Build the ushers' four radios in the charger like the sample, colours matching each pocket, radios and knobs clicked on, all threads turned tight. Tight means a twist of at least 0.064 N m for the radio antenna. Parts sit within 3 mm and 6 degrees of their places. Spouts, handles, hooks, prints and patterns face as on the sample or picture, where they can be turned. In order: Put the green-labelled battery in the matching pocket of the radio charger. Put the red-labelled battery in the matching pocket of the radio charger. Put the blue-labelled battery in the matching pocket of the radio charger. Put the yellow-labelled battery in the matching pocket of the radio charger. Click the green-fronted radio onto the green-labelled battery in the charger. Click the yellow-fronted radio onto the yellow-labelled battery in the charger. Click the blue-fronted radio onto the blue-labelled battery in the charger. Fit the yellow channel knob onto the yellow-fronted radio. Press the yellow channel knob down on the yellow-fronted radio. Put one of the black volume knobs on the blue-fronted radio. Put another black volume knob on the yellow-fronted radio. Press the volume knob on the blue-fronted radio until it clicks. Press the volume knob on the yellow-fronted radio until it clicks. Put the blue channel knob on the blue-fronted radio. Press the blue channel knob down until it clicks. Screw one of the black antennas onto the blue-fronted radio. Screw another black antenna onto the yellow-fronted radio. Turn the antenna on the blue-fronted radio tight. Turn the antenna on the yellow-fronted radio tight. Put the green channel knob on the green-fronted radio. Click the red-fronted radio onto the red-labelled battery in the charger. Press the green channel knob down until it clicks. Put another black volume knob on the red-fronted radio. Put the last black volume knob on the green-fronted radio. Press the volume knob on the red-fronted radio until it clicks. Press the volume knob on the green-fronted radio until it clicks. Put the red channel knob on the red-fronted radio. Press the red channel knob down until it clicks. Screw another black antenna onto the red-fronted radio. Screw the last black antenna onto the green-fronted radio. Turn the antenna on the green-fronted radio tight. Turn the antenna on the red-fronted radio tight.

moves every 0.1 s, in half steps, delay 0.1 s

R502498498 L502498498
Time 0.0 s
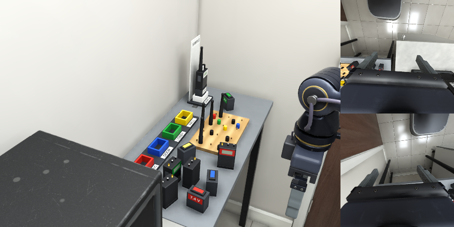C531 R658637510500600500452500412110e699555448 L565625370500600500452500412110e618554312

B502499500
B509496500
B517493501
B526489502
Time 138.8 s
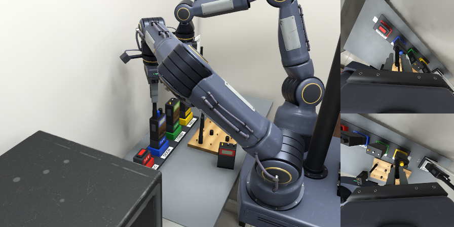C531 R514635539500600500498500600010e588556522 L488635488500600500462500593022e511574413

L502498498500392500500
L502498500500390500500
L502498500500390500500
L502498498500392500500
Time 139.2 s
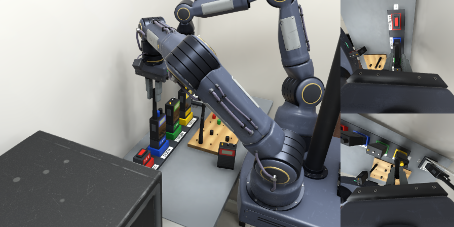C531 R514635539500600500498500600010e588556522 L488635488500600500407500536022e515570415

L500500498500392500500
L502500498500392500500e513490507
L502498498500394500500
L502498498500400500500
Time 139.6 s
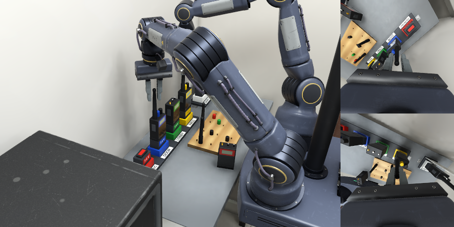C531 R514635539500600500498500600010e588556522 L488635488500600500409500458022e519567416

L502498500502436500500
L500498498500476500500
hold
L502500498500500500478
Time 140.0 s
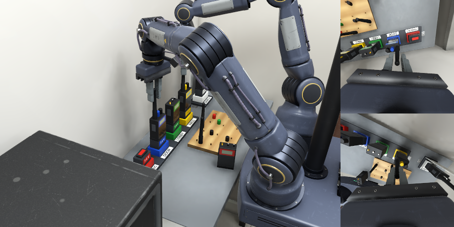C531 R514635539500600500498500600010e588556522 L488635488500600500432500426022e520566417

hold
hold
hold
hold
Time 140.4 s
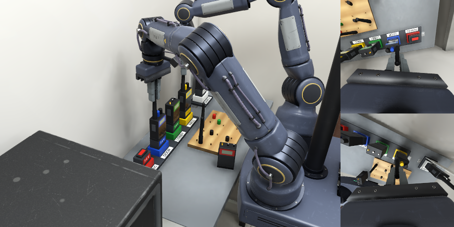C531 R514635539500600500498500600010e588556522 L488636488500600500432500426010e520566417

hold
L502498500500508500500
L502500500500542500500
L502500498500578500500
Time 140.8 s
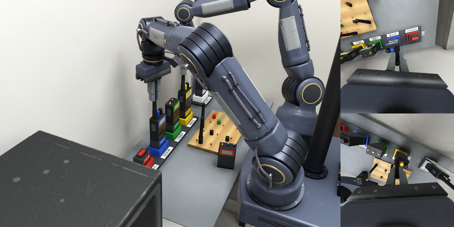C531 R514635539500600500498500600010e588556522 L488636488500600500423500436010e520567417

L502500498500594500500
L500500498500598500500
L500500498500602502500e477518491
L500500498500602500500
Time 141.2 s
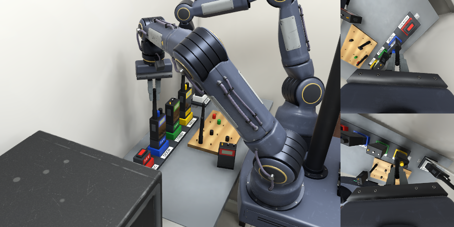C531 R514635539500600500498500600010e588556522 L488636488500600500400500502010e516569415

L500500498500602500500
L500500500500600502500
L502500498500600502500
L502500498500602500500
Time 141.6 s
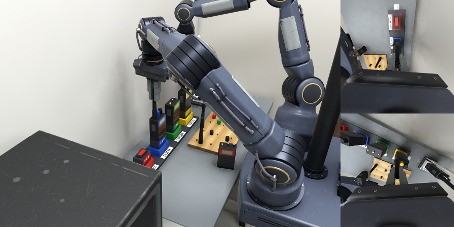C531 R514635539500600500498500600010e588556522 L488635488500600500427500568010e513572414

L502500500502602500500e477522493
L502500500500598500500
L500500500500580500500
L502500500500560500500
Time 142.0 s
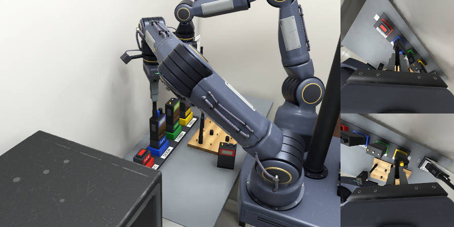C531 R514635539500600500498500600010e588556522 L488636488500600500487500599010e509576413

L502500498502538500500
L502500498502520500500
hold
hold
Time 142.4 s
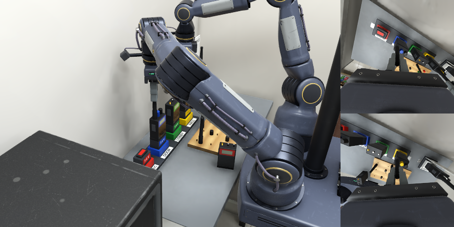C531 R514635539500600500498500600010e588556522 L488636488500600500504500600010e508577412

R502500498500500500513 L502500500500502502513
hold
hold
hold
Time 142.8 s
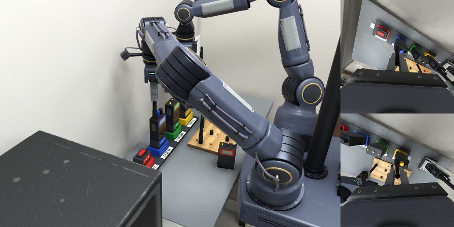C531 R514636539500600500498500600023e588556522 L488636488500600500505500600022e508577412

L502500498
hold
R502496500 L502496498
R500488500 L502484498
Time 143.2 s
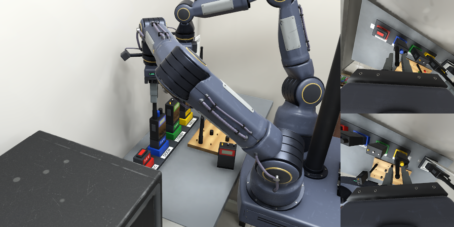C531 R514635539500600500498500600023e588556522 L488636488499600500505500600023e508577412

R502474498 L502468498
R502456498 L502442498500498500500
R502442498 L509424498500496500540
R502446498 L530438494500484500540
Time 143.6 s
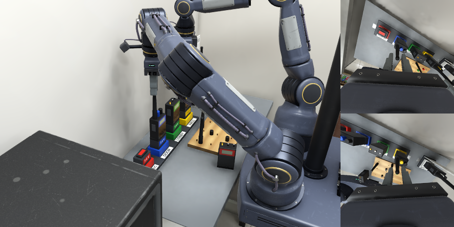C531 R514627539500600500498500600023e590556522 L489624488499600500504500600023e511574413

R502462498500492500500 L550466489500470500540e522480486
R502480498500454500500 L561494485500462500540
R502494500500414500500 L563516484500460500540
R502500500500396498500 L561528485500462500500
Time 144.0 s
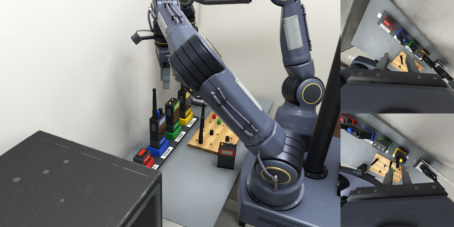C531 R514622539500600500464500593023e591556523 L501622485499600500478500598062e517569409

R502500500500394500500 L561534485500462498500
R500500498500392500500 L563538486500462498500
R502498498500392500500 L561540485500462500500
R502498498500392500500 L561542485500462500500
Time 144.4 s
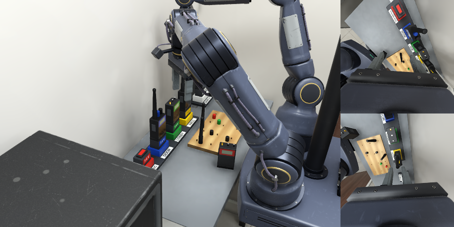C531 R514622539500600500408500539023e591557527 L514631483499600500451500587074e523565405

R502496498500398500507 L563544486500462500500
R505488495500434500500 L561546485500462500500
R509482488500470500500 L563548486500460498500
R522494474500484500500 L561546485500462498500
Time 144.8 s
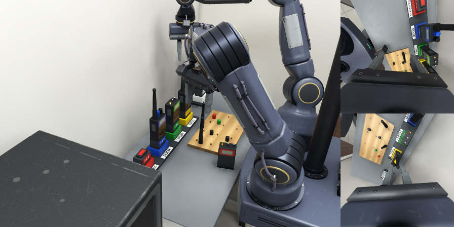C531 R515620538500600500401500488030e593557528 L527641480500600500428500569074e528562404

R536514461500478500500 L563548484500462500500
R547538455500470500500 L563550486500460500500
R553556457500466500500 L561552485500460500500
R555568465500464500500 L558552487500464500500
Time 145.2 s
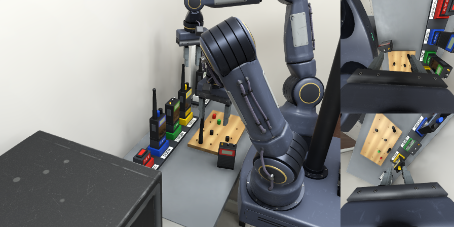C531 R524627530500600500405500468030e601555528 L540652477499600500411500546074e530560407

R557572476500464500500 L554552488502466500500
R558576489500464500500 L543548489502472500500e491504529
R560580497500464500500 L535544490500478498500e489506530
R557582509498464500500 L522534495500488498500e492506527
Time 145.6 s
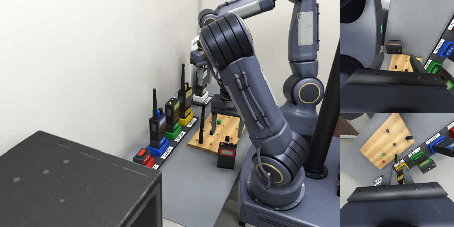C531 R536644527500600501417500444030e608554529 L550663475499600500403499526074e529560413

R558586517498466500500 L511526498500494500500
R554588525500470500500 L504514499
R549586528500472500500 L500506498
R539580527500478500500
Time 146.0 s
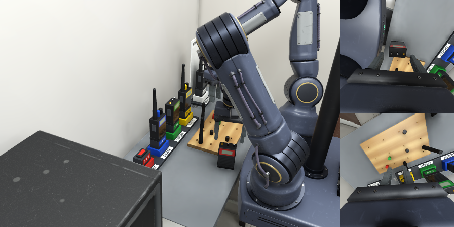C531 R547664532500600500433500425030e608555532 L551667475499600500403499523074e528561417

R530578523500482500500
R519568515502488500500
R513554507
R505536503500498500500
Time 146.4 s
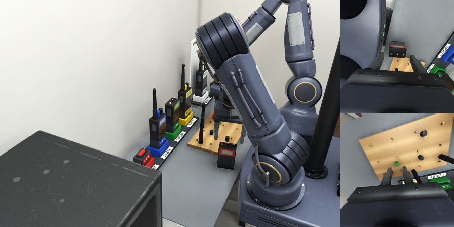C531 R552679536500600500441500420030e599558535 L551667475500600500403500523074e528561417

R502522500
R500512500
R502504498
hold
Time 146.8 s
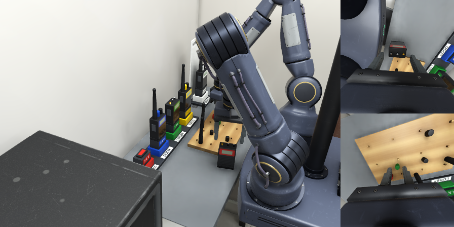C531 R552682536500600500441500419030e596559536 L551667475500600500403500523074e528561417

hold
hold
L500510498
R500500498 L500520498
R500506498 L500532498
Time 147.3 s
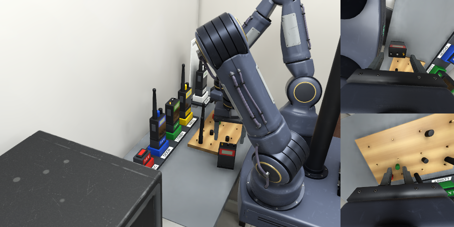C531 R552682536500600500441500419030e596559536 L551668475500600500403500523074e527562418

R500514498 L500540498
R502522498 L502540498
R502526498 L502534500
R502524498 L500524498
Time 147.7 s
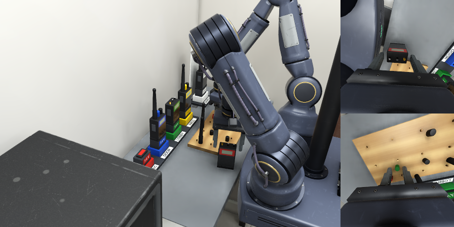C531 R552686536500600500441500419030e592561537 L551677475500600500403500523074e525564425

R500516498 L500516498
R500506498
R502502498
hold
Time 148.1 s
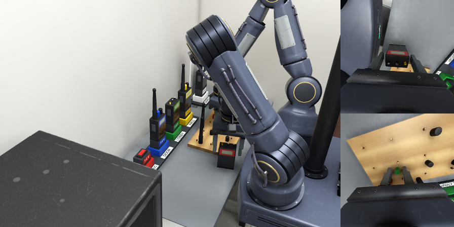C531 R552689536500600500441500419030e589562538 L550680475500600500403500523074e524565427

R502498498500500500470 L502500498500500500460
L502500498500500500460
L500500498500500500460
L500498498500500500460
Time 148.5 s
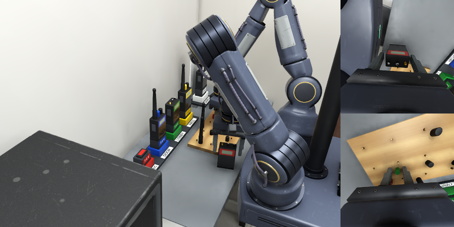C531 R552689536500600500441500419016e589562538 L551680475500600500403500523064e524565427

L500498498500500500460
L502498498500500500490
R500498498 L502496498500500500490
R500486498 L500484498500500500490
R499470496502502500500 L497470497502498500500
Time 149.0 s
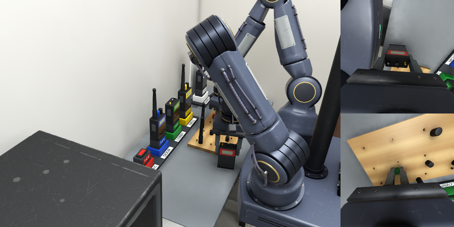C531 R552689536500600500441500419013e590561537 L551679475500600500403500523059e524565426

R495450487502508502500 L479460483502488500500
R487436475500516500500 L460454468500476500500
R478430462500526500500 L443454460500468500500
R469436456500534500500 L435460461500464500500
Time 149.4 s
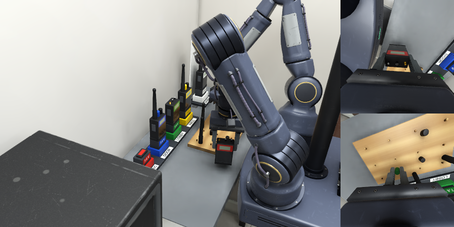C531 R550678532500600500434500425013e599557533 L544671470500600501401500511059e529560411

R467444456500538500500 L432466464500462500500
R464452459498536500500 L431470470500462502500
R463458463498536500500 L430472476500462502500
R462460467500538500500 L431472478500460500500
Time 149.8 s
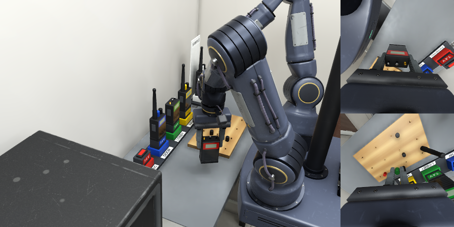C531 R542666523500600500416500445013e600555528 L529664463500600500401500483059e535558399

R462462471500538500500 L430474484500460500500
R461462475500536500500 L431474488500462502500
R457466480500536502500 L430476492500462502500
R456466484500538502500 L429476498500462500500
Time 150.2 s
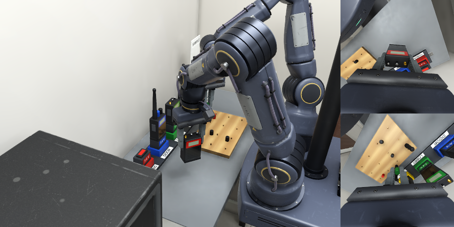C531 R534658517500600500404500471013e597554525 L514659460500600500411500455059e536558397

R456466488500538500500 L429478504500462500500
R455468492500538500500 L428478508500462500500
R454470496500536500500 L429480513500462502500
R453470498500536500500 L431482517500462502500e463518518
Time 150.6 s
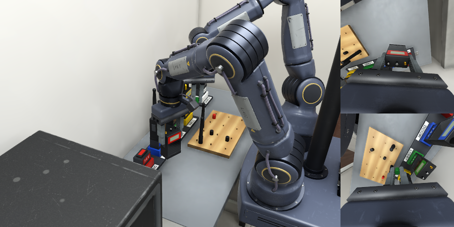C531 R523651515500600500400500499013e591555522 L498654460500600500428500431059e531560400

R450472503500536500500 L434486522500464500500
R451476507500536502500e464512494 L437492523500468500500
R453480510502534502500e464512496 L448500521500472502500
R457486511502530500500 L459508519502478502500
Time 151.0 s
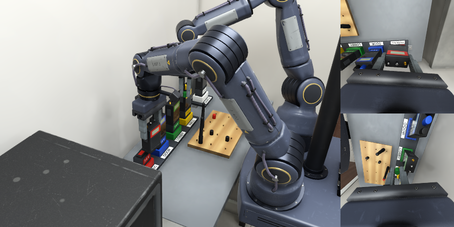C531 R512645516500600500404500526013e584557520 L483652465500600500448500415059e523565405

R462494512500526500500 L477514513502488500500
R471504510500520502500 L493516505500494500500
R484512507500512502500 L500510500
R493516503500506500500 L502502500
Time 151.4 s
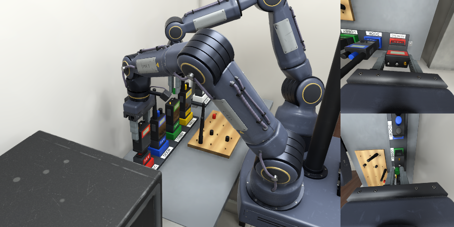C531 R504645518500600500410500543013e578560518 L478656467500600500456500410059e520567407

R500512502
hold
hold
R502500498
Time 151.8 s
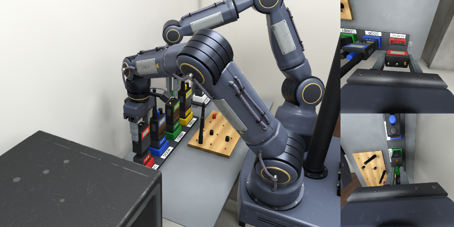C531 R503647518500600500410500545013e577560518 L478656467500600500456500410059e519567408

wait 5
L504498501
hold
hold
hold
R502508500 L500506500
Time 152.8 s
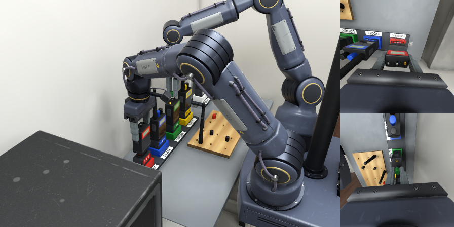C531 R503647518500600500410500544013e577560518 L478656467500600500456500410059e519567408

R502516500 L500516500
R502516500 L502516500500502500500
R504510499 L502510500
R504510499 L502506500
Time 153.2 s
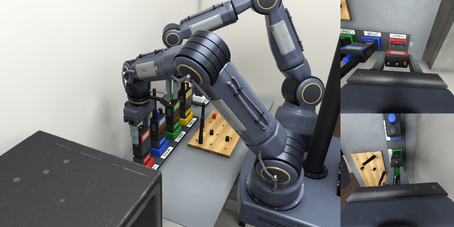C531 R503651518500600500410500544013e576561518 L478660467500600500455500411059e518568408

R502510500 L502504498
R502512500 L502506498
R502510500 L502506500
hold
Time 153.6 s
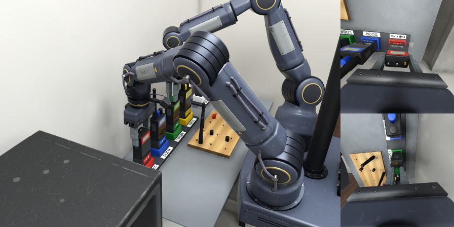C531 R503653518500600500410500544013e575561518 L478661467500600500455500411059e517568409

L502502500
hold
hold
R502504500500500500510
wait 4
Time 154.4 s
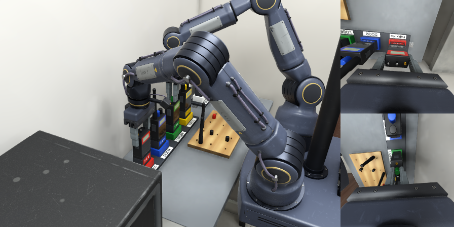C531 R503653518500600500410500544022e575562518 L478661467500600500455500411059e517568409

hold
R502488498 L502510500
R502474498 L502522500
R502470500 L502532500
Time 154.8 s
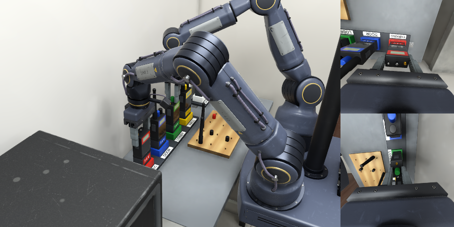C531 R504652518500600500410500544023e575561518 L478661467500600500455500411059e517568409

R502478500 L502536500
R500488500 L502538500
hold
R498498502
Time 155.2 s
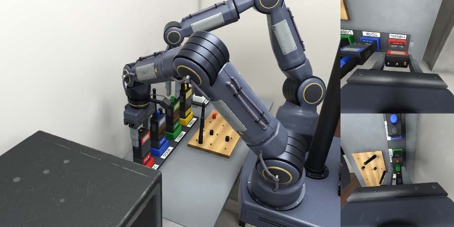C531 R504648518500600500410500544023e576560518 L478662467500600500455500411059e517569409

R498498502500500500477
hold
hold
hold
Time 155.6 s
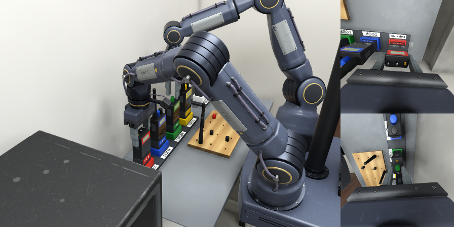C531 R504648518500600500410500544017e576561518 L478662467500600500455500411059e517569409

hold
hold
R500502500
R500508500
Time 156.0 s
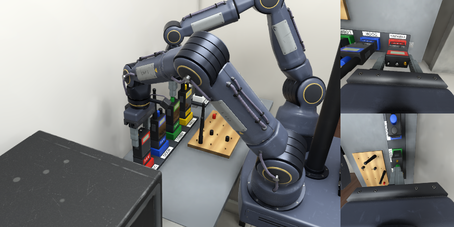C531 R504648518500600500410500544000e576561518 L478662467500600500455500411059e517569409

R498514502
R498522502
R500528502
R500536502
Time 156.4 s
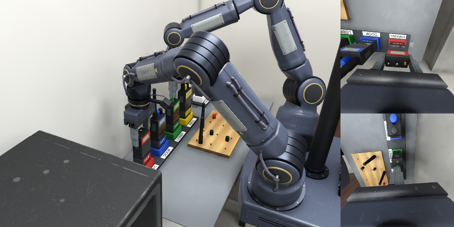C531 R504649518499600500410499544000e576561518 L478662467499600500455500411059e517569409

R498538502
R498540502
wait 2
L502520500
L502504500500500498511
